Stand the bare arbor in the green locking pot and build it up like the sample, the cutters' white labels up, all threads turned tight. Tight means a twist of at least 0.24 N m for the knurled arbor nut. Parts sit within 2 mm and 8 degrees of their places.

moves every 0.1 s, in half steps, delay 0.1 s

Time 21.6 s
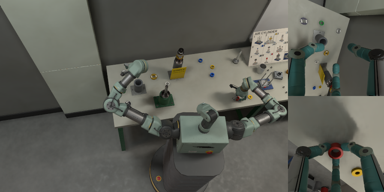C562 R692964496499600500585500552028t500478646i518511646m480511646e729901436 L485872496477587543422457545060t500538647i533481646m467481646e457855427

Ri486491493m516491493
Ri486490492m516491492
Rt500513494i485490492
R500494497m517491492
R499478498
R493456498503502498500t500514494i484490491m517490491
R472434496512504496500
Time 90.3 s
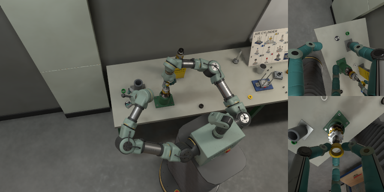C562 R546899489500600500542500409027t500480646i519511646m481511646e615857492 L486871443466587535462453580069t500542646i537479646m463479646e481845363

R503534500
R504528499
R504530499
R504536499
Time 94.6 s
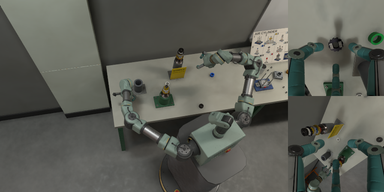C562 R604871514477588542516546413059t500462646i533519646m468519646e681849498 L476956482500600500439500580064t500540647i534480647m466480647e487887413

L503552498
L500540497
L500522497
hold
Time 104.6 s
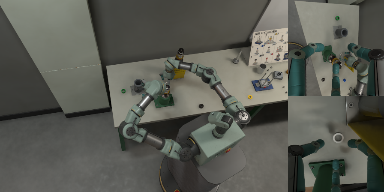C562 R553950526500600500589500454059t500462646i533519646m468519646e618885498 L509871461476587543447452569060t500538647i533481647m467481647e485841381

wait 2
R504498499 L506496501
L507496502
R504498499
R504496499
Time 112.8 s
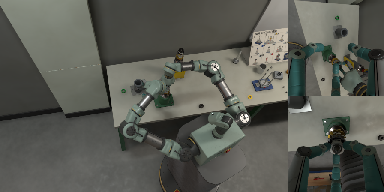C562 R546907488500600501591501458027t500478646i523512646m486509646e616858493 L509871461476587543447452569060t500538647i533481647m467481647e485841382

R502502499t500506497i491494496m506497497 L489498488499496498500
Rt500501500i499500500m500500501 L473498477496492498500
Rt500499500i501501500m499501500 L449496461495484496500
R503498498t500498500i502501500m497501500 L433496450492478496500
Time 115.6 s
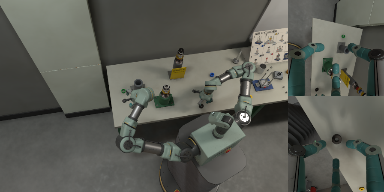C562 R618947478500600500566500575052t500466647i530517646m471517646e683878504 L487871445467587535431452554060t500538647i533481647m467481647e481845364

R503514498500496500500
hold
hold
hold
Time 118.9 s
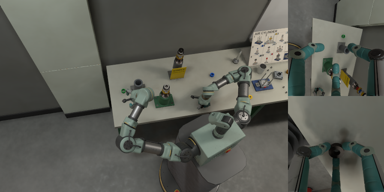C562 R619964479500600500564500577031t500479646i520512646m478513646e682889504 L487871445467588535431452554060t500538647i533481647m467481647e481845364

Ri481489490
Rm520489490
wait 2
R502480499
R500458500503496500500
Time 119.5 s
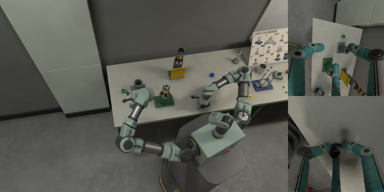C562 R619964479500600499564500577029t500479646i519511646m479513646e682888504 L487871445467588535431452554060t500538647i533481647m467481647e481845364

R493424500504488502500
R483402500507478502500
R464384502513468508500
R445378503522460513500
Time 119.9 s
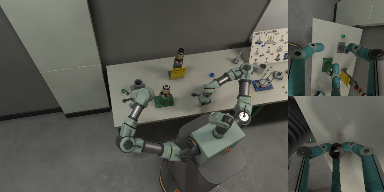C562 R616948479497600504554498584029t500479646i519511646m479513646e681877504 L487871445467587535431452554060t500538647i533481647m467481647e481845364

R432380505533452518500
R420386506541448522500
R413394506542444524500
R405400510541444522500
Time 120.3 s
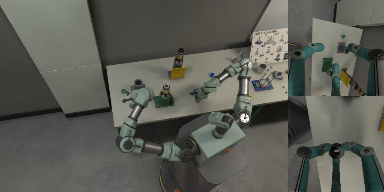C562 R601927481480595523526482595029t500479646i519511646m479513646e672862504 L487871445467588535431452554060t500538647i533481647m467481647e481845364

R401406513535442514500
R395410515527444503500
R390416516512444486500
R387420518498448474500
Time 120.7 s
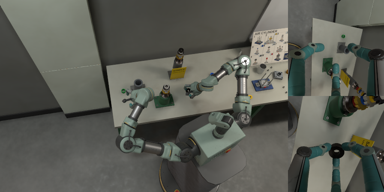C562 R581910484467590530491466594029t500479646i519511646m479513646e661850501 L487871445467587535431452554060t500538647i533481647m467481647e481845364

R393432519486454463500
R400442516479460461500
R409450514476464460500
R412456512477470465500
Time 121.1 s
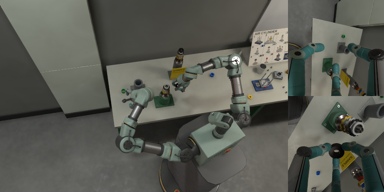C562 R562899487485598511460483590029t500479646i519511646m479513646e640841494 L487871445467588535431452554060t500538647i533481647m467481647e481845364

R415466512480474470500
R428482510487480479500
R447498509493484490500
R472504506m519488490
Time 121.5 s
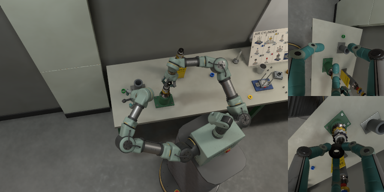C562 R548896489500600500446500584029t500480646i519511646m479513646e619840485 L487871445467588535431452554060t500538647i533481647m467481647e481845364

hold
hold
hold
hold
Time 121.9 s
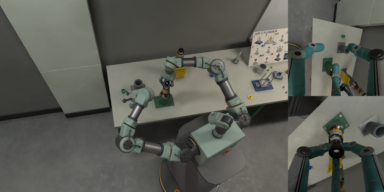C562 R546896489500600500445500583029t500479646i519512646m479512646e617840485 L487871445467587535431452554060t500538647i533481647m467481647e481845364

R502510496
R502522496
R504528495
R505526496i482488490
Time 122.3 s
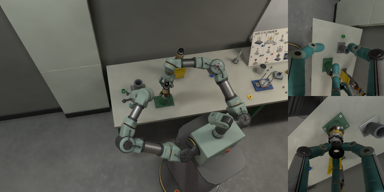C562 R546900489500600500445500583029t500479646i519512646m479512646e617842486 L487871445467588535431452554060t500538647i533481647m467481647e481845364

R505522496
R504520499
hold
hold
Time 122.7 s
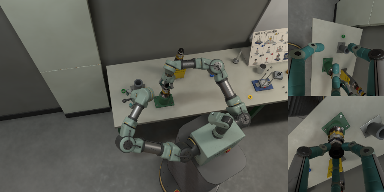C562 R546904489500600500445500584029t500479646i519511645m478512646e617844487 L487871445467587535431452554060t500538647i533481647m467481647e481845364

hold
hold
R500500497500548500500i483488491m519489491
R500500497500596500500
R500502497500628500500
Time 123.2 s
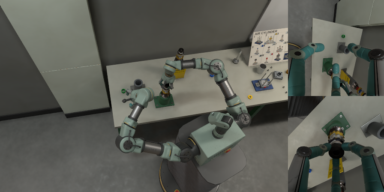C562 R546904489500600500459500591029t500479646i519511646m479512646e617844487 L487871445467587535431452554060t500538647i533481647m467481647e481845364

R499502498500634500500
R500500500500634500500
R502500499500636500500
R502500499501636502500
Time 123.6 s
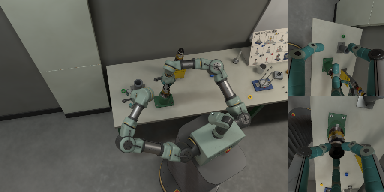C562 R546904489500600500541500591029t500480646i520511646m479513646e617845487 L487871445467588535431452554060t500538647i533481647m467481647e481845364

R502500499501636502500t500514494i483489491m518488491
R502500499500636500500
R502500499498636501500e494518505
R502500499498636501500
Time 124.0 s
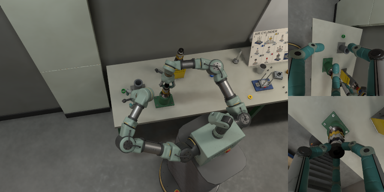C562 R546904489500600501596500528029t500480646i520511646m479513646e616846488 L487871445467588535431452554060t500538647i533481647m467481647e481845364

R503500498500636500500
R503500498500636500500i482490491m516487492
R503500498500636500500
R503500498501634502500
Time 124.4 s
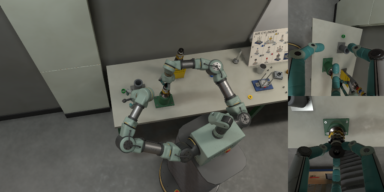C562 R546904490500600500584500445029t500480646i521510646m480513646e617848489 L487871445467588535431452554060t500538647i533481647m467481647e481845364

R503500498500634500500
R503500498498636501500i481491491m515487492
R503500498498636501500
R505500496498636501500e497522510
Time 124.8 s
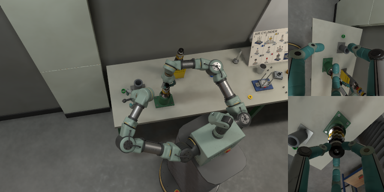C562 R546904490500600500513500401029t500479646i521510646m480512646e617849490 L487871445467587535431452554060t500538647i533481647m467481647e481845364

R502500496500636500500
R502500496500636500500
R502500496500636500500
R502500496501636502500
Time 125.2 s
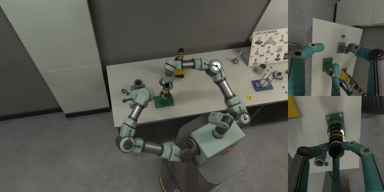C562 R547904489500600500433500425029t500479646i520510646m479512646e617852491 L487871445467587535431452554060t500538647i533481647m467481647e481845364

R502500496501636502500
R502500496500636503500
R500500497498628501500
R500500497498588501500
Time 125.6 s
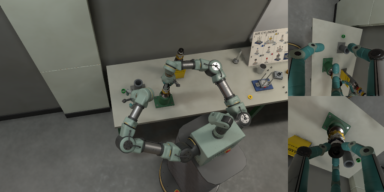C562 R547904489500600501400500502029t500479646i519511646m478511646e617855492 L487871445467588535431452554060t500538647i533481647m467481647e481845364

R500500497500542500500
hold
hold
Rt500516493i484491492m518490491
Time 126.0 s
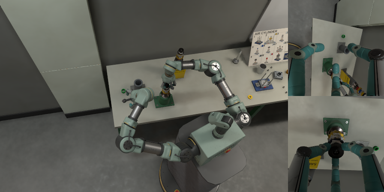C562 R547904489500600500405500530029t500479646i519511646m478511646e616855492 L487871445467588535431452554060t500538647i533481647m467481647e481845364

Rt500512495i488493494m514492494
R502500499500496500500t500504498i496498498m505497498
R500500500500488500500t500499500i501500500m499500500
R500500500500464500500t500498500i502501500m498501500
R500500500500438500500t500497500i503502500m498502500
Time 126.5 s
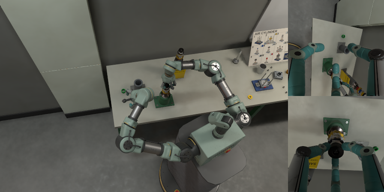C562 R546904489500600500403500525032t500476647i520511646m476511646e616855492 L487871445467588535431452554060t500538647i533481647m467481647e481845364

R503500500500408500500t500497500i504502500m497503500
R503498500500388500500t500495499i504502500
R504496499500376500500t500496499m499502500
R503496498500372500500t500497500i502502501
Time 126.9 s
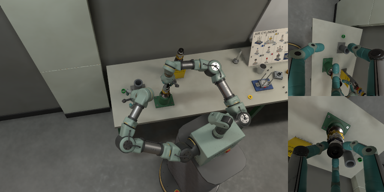C562 R546904489500600500406500466041t500471646i524514646m474514646e616853491 L487871445467588535431452554060t500538647i533481647m467481647e481845364

R503498498500372500500t500500501
R504498499500372500500
R504496499500374500500i501500500e496498498
R504496499500374500500
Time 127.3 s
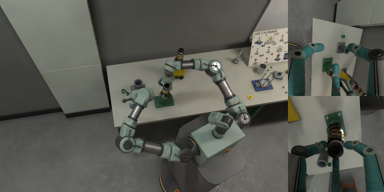C562 R546904489500600500470500405043t500470647i525515647m474515646e617850490 L487871445467587535431452554060t500538647i533481647m467481647e481845364

R504498499500374500500
R503498498500372500500
R503498498500372500500
R503496498500372500500
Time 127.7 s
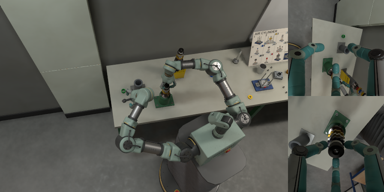C562 R546904489500600500540500408044t500470647i526515647m474515646e617849490 L487871445467588535431452554060t500538647i533481647m467481647e481845364

R504498499500372500500
R503498500500372500500
R504498499500374500500
R503496498500374500500
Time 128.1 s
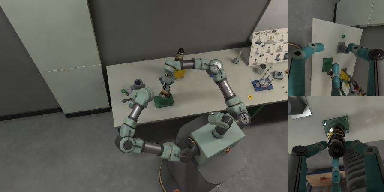C562 R546904489500600500594500467044t500470647i526515647m474515646e617847489 L487871445467588535431452554060t500538647i533481647m467481647e481845364

R503496498501372502500
R502496499500372500500
R504498499500372500500
R504498499500374500500
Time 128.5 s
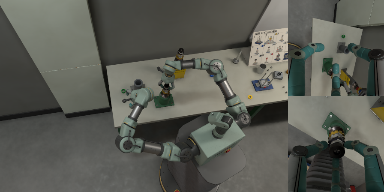C562 R546904489500600500584500555044t500470647i526515647m474515646e617846488 L487871445467588535431452554060t500538647i533481647m467481647e481845364

R504498499500372500500
R503498500500372500500
R503498498500372500500
R503498498500374500500
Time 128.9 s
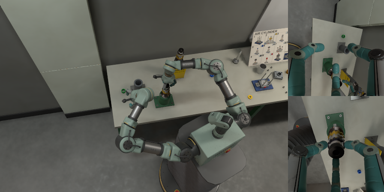C562 R546904489500600500527500596044t500470647i526515647m474515646e617845487 L487871445467588535431452554060t500538647i533481647m467481647e481845364

R503496498500374500500
R503496500500380500500
R502496499500418500500
R503498498500460500500
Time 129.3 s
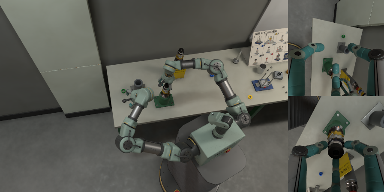C562 R546904489500600500451500587044t500470647i526515647m474515646e617844487 L487871445467588535431452554060t500538647i533481647m467481647e481845364

hold
hold
R504498499
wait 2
R504498499
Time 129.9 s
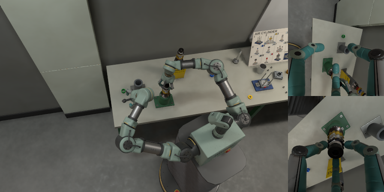C562 R546904489500600500443500582044t500470647i526515647m474515646e617844487 L487871445467588535431452554060t500538647i533481647m467481647e481845364

R506498498
hold
hold
R504498499
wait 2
Rt500506499i496498500m504498500
hold
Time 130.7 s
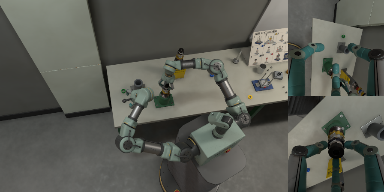C562 R546904489500600500443500583043t500471647i526515647m474514646e617844487 L487871445467588535431452554060t500538647i533481647m467481647e481845364

R503498498500502500500t500506500i496498500m504498500
R503498498500504500500t500504500i496498500m504498500
R503498498500506500500t500499500i496498500m501500500
R503498500501512502500t500501500i499500500
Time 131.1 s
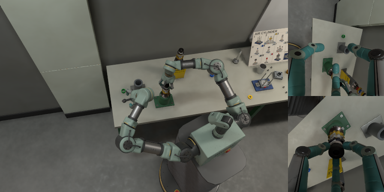C562 R547904489500600500445500584033t500476647i521512647m478513647e617844487 L487871445467588535431452554060t500538647i533481647m467481647e481845364

R503498500501528502500t500507498i493496497m508495497
R504498499500550500500t500512496i487493494m514492494
R504498499500582500500t500512495i486493493
R504498499500608500500m513492494e495514504
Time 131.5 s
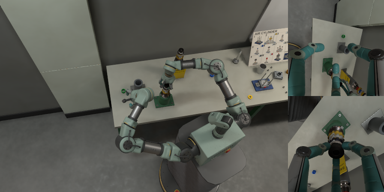C562 R546904489500600500465500593031t500478647i521511646m479513646e617844487 L487871445467588535431452554060t500538647i533481647m467481647e481845364

R503496500501624502500i485494494m512491494
R504496499501628502500i484494493m513490493
R504496499501628502500t500512495i482493492m515489492
R504496499498628501500t500514494i481493491m517489491
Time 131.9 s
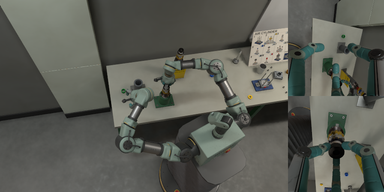C562 R546904489500600501540499592030t500478646i521510646m480513646e617846488 L487871445467588535431452554060t500538647i533481647m467481647e481845364

R504496499498628501500t500515493i480492490m517488491
R506496498500630500500
R506496498501630502500i480493490
R505496496501628502500
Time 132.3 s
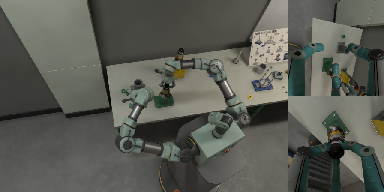C562 R546904489500600500595500533030t500478646i521510646m480512646e617846489 L487871445467588535431452554060t500538647i533481647m467481647e481845364

R505496496500628500500
R505496496500628500500
R505496496500628500500
R505496496500628500500
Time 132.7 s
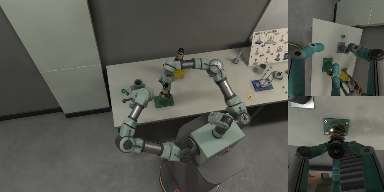C562 R546905490500600501588500453030t500478646i521510646m479512646e617847489 L487871445467588535431452554060t500538647i533481647m467481647e481845364

R505496494498628501500e495518506
R504496495498630501500i480494491m518489491
R504496495500628500500
R504496495500628500500
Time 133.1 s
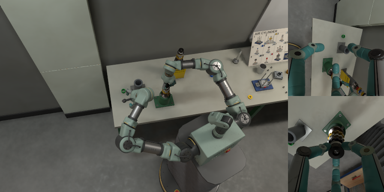C562 R546905490500600500525500403030t500478646i520511646m479512646e617850490 L487871445467588535431452554060t500538647i533481647m467481647e481845364

R502496493500628500500
R504496495500628500500
R502496496500628500500
R502496496501628502500
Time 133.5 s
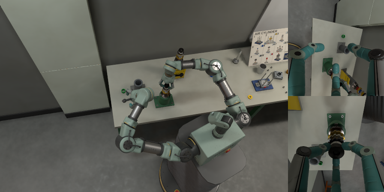C562 R547905490500600500446500416030t500478646i520511646m479512646e617852491 L487871445467588535431452554060t500538647i533481647m467481647e481845364

R502496496501628502500
R502496496498628501500
R500496497498628501500e491524504
R500496497498622501500
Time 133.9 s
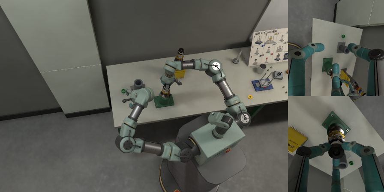C562 R547905489500600500402500482030t500478646i520511646m479512646e617854492 L487871445467588535431452554060t500538647i533481647m467481647e481845364

R500496497501584502500
hold
hold
hold
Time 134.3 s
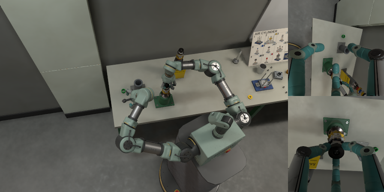C562 R547905489500600500404500529030t500478646i520511646m479512646e616856492 L487871445467588535431452554060t500538647i533481647m467481647e481845364

R502496499500494500500t500511495i485495494m515492493
R502496499500486500500t500504498i495499498m505497498
R502496499500462500500t500499500i501500500m499500500
R502496499500436500500t500498500i502501500m499501500
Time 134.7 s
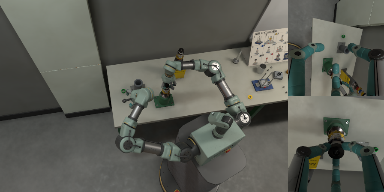C562 R547905489500600500403500524032t500477646i520512646m478512646e616856492 L487871445467588535431452554060t500538647i533481647m467481647e481845364

R503496500500408500500t500498500i503501500m498502500
R503498500500388500500t500497500i504502500m497503500
R504498499500378500500t500495500m498502500
R503498498500374500500i502502500
